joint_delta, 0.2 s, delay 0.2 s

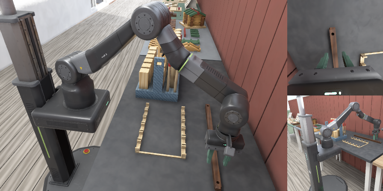R joints 17 63 53 0 64 -105, 672 -257 870, -1 1 -100, -100 3 1, 45. Torso joints 477. Base. Camera 479 -756 1454, -12 82 -56, 99 15 1

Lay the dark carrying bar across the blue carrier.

R497509505497479504500 B500500500
